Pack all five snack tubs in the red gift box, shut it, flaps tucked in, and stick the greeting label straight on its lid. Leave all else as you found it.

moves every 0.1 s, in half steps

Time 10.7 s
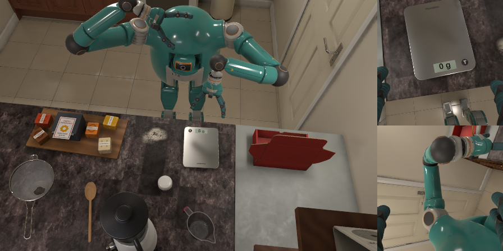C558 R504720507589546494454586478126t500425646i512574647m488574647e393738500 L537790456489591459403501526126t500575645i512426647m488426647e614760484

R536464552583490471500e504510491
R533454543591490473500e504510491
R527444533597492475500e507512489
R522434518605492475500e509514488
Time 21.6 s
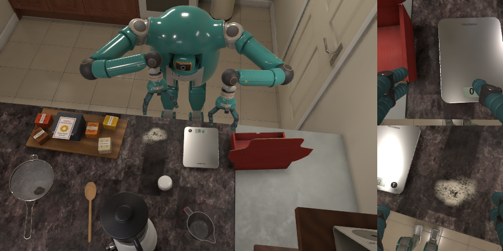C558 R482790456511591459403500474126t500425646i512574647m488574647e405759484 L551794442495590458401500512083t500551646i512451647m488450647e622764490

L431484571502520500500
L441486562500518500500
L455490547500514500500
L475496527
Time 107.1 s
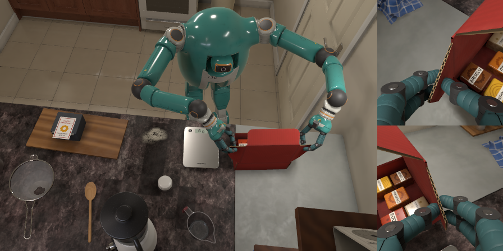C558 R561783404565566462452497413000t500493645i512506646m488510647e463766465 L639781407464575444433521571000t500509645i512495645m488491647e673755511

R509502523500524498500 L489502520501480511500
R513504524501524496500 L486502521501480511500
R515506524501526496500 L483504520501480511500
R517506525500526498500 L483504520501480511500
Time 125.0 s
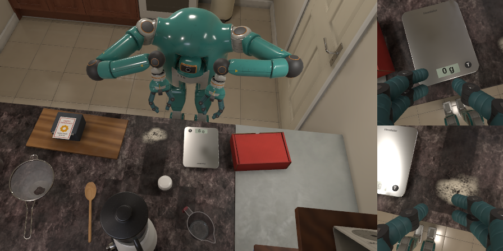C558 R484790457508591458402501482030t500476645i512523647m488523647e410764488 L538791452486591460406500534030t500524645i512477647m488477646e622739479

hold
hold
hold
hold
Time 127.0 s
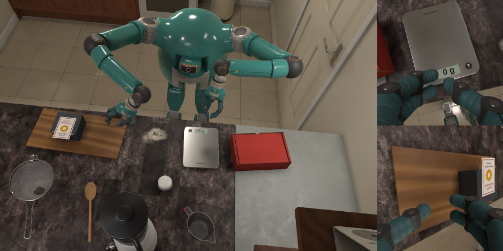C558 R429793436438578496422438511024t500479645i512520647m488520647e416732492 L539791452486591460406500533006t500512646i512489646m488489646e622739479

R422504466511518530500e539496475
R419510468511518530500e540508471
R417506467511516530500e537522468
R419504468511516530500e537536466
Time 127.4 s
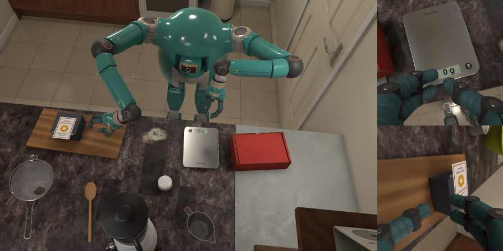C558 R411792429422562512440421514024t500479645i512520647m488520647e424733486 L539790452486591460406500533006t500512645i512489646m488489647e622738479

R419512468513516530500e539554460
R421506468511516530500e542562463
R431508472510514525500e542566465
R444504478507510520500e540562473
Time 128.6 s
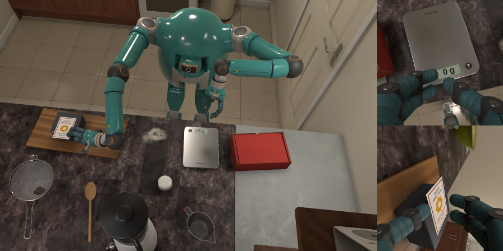C558 R389800421412538530464407512024t500479645i512520647m488520647e437756475 L539790452486591460406500533006t500512645i512489646m488489647e622739479

R481558503
R475534510500498500500
R469512519
R466500522
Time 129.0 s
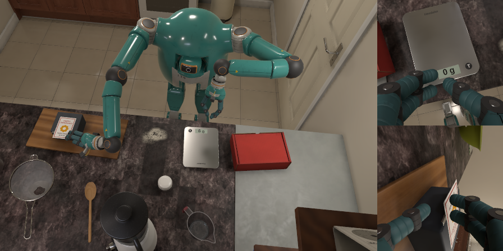C558 R383808423412538529464407512024t500479645i512520647m488520647e433760476 L539790452486591460406500533006t500512645i512489646m488489647e622739479

R470500521
R483500512
hold
hold
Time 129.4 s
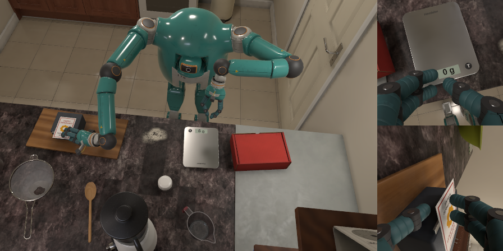C558 R379808426412538529464407512024t500479645i512520647m488520647e428757478 L539790452486591460406500533006t500512645i512489646m488489647e622739479

Rt500503501i500495500m500495500
Rt500504501i500494500m500494500 L500500500
Rt500504500i500494499
Rt500506500i500494500m500494500
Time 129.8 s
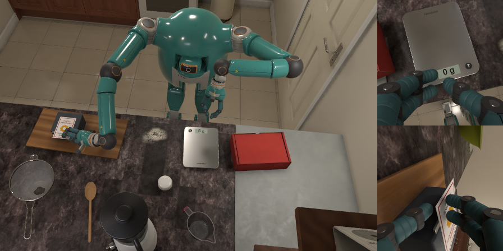C558 R379808426412538529464407512015t500483646i512514647m488515647e428757478 L539790452486591460406500533006t500512645i512489646m488489647e622739479

Rt500506500i500494500m500494500
Rt500505500i500495500m500494500
Rt500506500i500494500m500494500
Rt500506500i500497500m500499500
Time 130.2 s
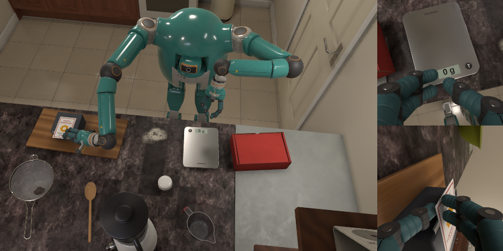C558 R379808426412538529464407512003t500490646i512509647m488510648e428757478 L539790452486591460406500533006t500512645i512489646m488489647e622739479

Rt500505500i500499499m500500499
Rt500501499i500497498m500496498
Rt500504497i500493497m500492497
Rt500508495i500490496m500489496
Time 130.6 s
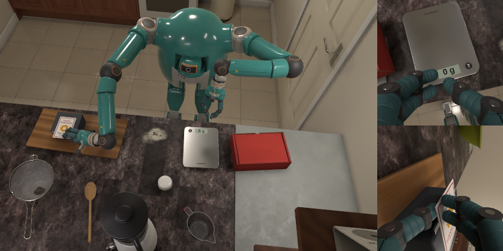C558 R379808426412538529464407512000t500492645i512509647m488509647e428757478 L539790452486591460406500533006t500512645i512489646m488489647e622739479

Rt500509495i500490496m500489496
hold
hold
hold
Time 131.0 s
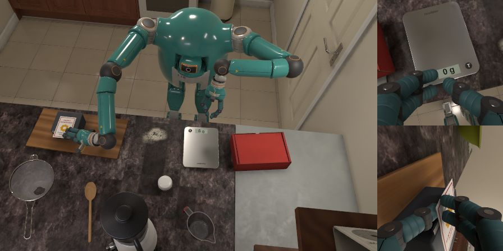C558 R379808426412537530465407512000t500493644i512508646m488509647e428757478 L539790452486591460406500533006t500512645i512489646m488489647e622739479

hold
hold
hold
hold
R501502488t500507497 L519500497
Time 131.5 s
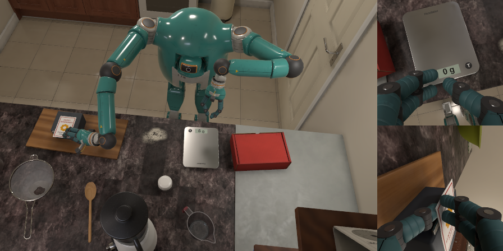C558 R379808427412537530465407512000t500493644i512507646m488508647e428757478 L539790452486591460406500533006t500512645i512489646m488489647e622739479

R500500482 L538500495
R501496478 L545502495
R501490480 L540502496
R501472480 L524500496
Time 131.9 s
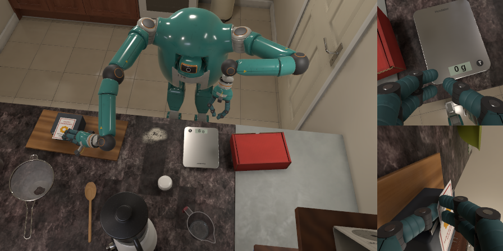C558 R379807424412538530464407512000t500493644i512506646m488508647e431760477 L548791451486591460406500533006t500512645i512489646m488489647e630740485

R502452482 L509500498
R514442485500492500500e501450504
R525446492500484500500e484430515
R537462501500476502500e471426524
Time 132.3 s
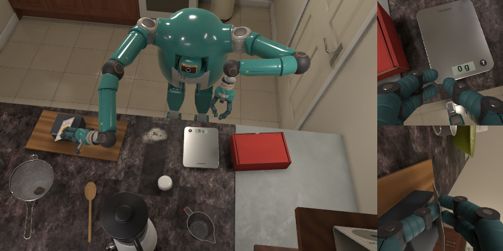C558 R382796420411538524463407510000t500493644i512506646m488506646e431750477 L549791451486591460406500533006t500512645i512489646m488489647e631740486

R548480508500470502500e468430529
R553494511500466500500
R557494510500464500500
R559494511500464500500
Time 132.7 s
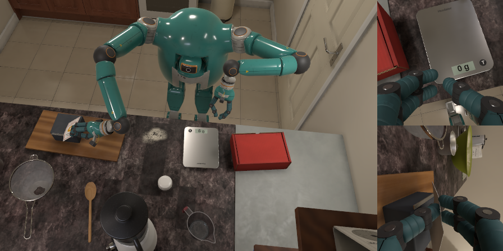C558 R393793422407537501463407500000t500493644i512506646m488506646e424737484 L549791451486591460406500533006t500512645i512489646m488489647e631740486

R557494512500464500500t500508496i500495498
R557494512500464500500
R557494512500464500500e490466522
R557494510500464500500e493468521
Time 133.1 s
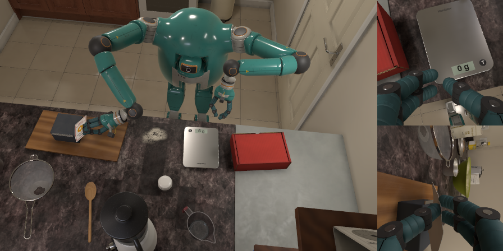C558 R406791424411537474464407490000t500493644i512506646m488506646e421729490 L549790451486591460406500533006t500512645i512489646m488489647e631740486

R555494510500464500500e491474520
R555496512502464500500
R555490510500464500500
R555494510500464500500
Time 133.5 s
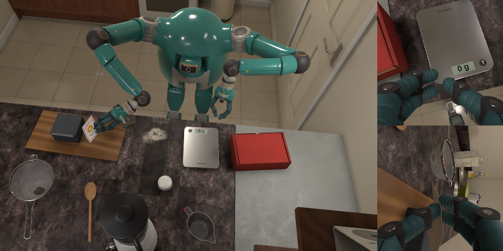C558 R418790426421537451468407480000t500493644i512506646m488506646e418724494 L549790451486591460406500533006t500512645i512489646m488489647e631739486

R555494510500464500500
R553494511500464500500e491482518
R553494511500464500500
R553492509500462500500e479500519
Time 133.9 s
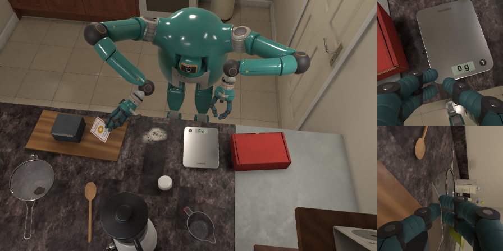C558 R431788428438537431475407472000t500493644i512506646m488506646e416721498 L549791451486591460406500533006t500512645i512489646m488489647e631739486

R553492509500462500500e470512519
R553494509500464502500e475506517
R553494509500464502500e484498517
R553494509500462500500e485494521
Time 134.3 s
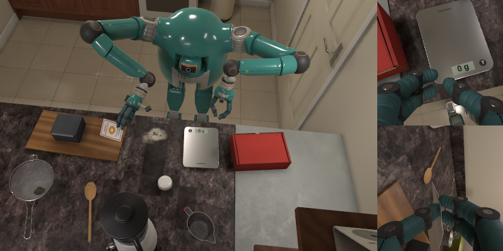C558 R444787430460537416484407466000t500493644i512506646m488506646e411722502 L549791451486591460406500533006t500512645i512489646m488489647e631739486

R554492507500462500500
R554494507500464500500
R552492507500464500500
R553494509500462500500
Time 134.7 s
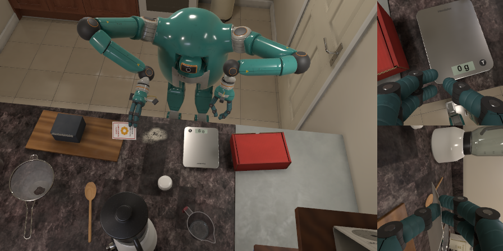C558 R456785431485537409494407463000t500493644i512506646m488506646e407721506 L549790451486591460406500533006t500512645i512489646m488489647e631739486

R553494509500462500500e483500520
R552494507500462500500e489498520
R552494507500464500500
R554494507500464500500
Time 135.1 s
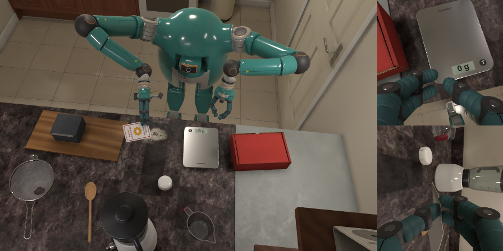C558 R469784433511538408505407463000t500493644i512506646m488506646e404721510 L549791451486591460406500533006t500512645i512489646m488489647e631740486

R554490507500462500500
R552494507500462500500
R552494505500464500500
R549494504500468500500e498500501
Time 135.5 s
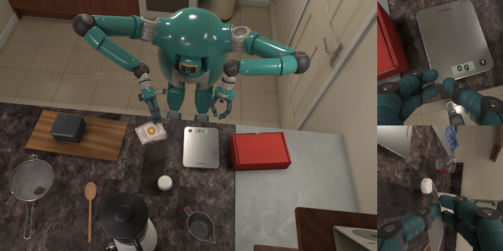C558 R481783435536537414515407466000t500493644i512506646m488506646e402723512 L549790451486591460406500533006t500512645i512489646m488489647e631740486

R540496504500472500500e498498501
R524498504500482500500
hold
R500500500
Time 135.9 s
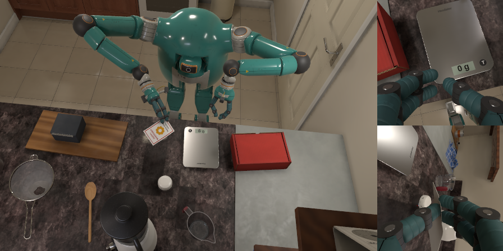C558 R487782436547538420519407468000t500493644i512506646m488506646e402723512 L549791451486591460406500533006t500512645i512489646m488489647e631740486

hold
hold
hold
hold
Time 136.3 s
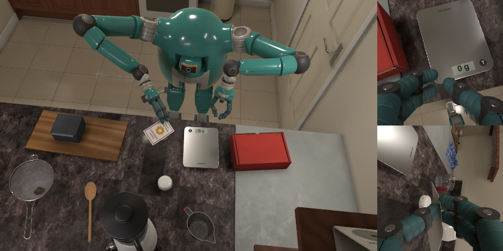C558 R487782436547538420519407468000t500493644i512506646m488506646e402723512 L549791451486591460406500533006t500512645i512489646m488489647e631740486

L500498500
hold
hold
hold
R528500497503492495500 L519498488500510500500
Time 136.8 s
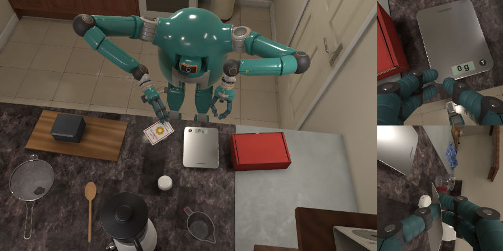C558 R487782436547538420519407468000t500493644i512506646m488506646e402723512 L549790451486591460406500533006t500512645i512489646m488489647e631739486

R556502491507484487500 L538496479500520500500
R580504487510476484500 L553496468500528500500
R592504486511472482500e530528446 L561494463502534500500
R595504484511472480500e533534442 L563492462502536500500
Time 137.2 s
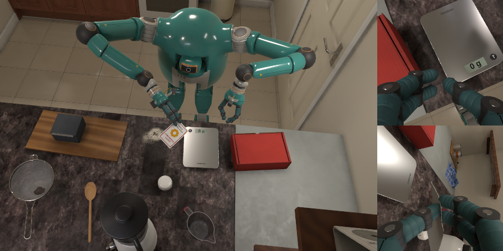C558 R504783434563537432514408464000t500493644i512506646m488506646e407727502 L560789445478591464414500551006t500512645i512489646m488489647e640741496

R594504486511470480500e531550442 L563492462500538500500
R596506487512470478500e529564441 L563494460500538500500
R595506484512472478500 L563494460500536500500
R596506485511470480500 L563492460500538500500
